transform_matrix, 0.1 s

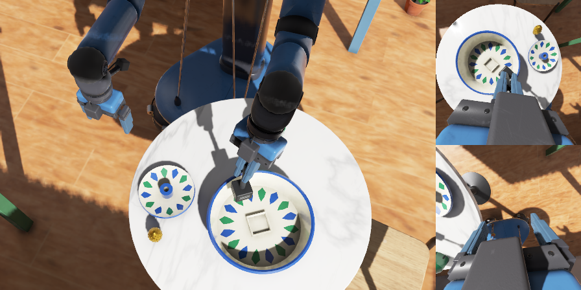R 551 -118 84, 0 0 -100, 0 -100 0, 94. L 599 254 200, 34 -10 -94, -28 -96 0, 11. Camera 971 343 1067, -42 -17 -89, -39 92 1
right matrix: 1.000 0.000 0.000 0.551 0.000 -1.000 0.000 -0.118 0.000 0.000 -1.000 0.084; gripper: 0.094
left matrix: 0.900 -0.277 0.337 0.599 -0.258 -0.961 -0.101 0.254 0.352 0.004 -0.936 0.200; gripper: 0.011

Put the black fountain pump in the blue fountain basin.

left matrix: 0.894 -0.293 0.339 0.620 -0.273 -0.956 -0.105 0.292 0.355 0.002 -0.935 0.181; gripper: 0.000
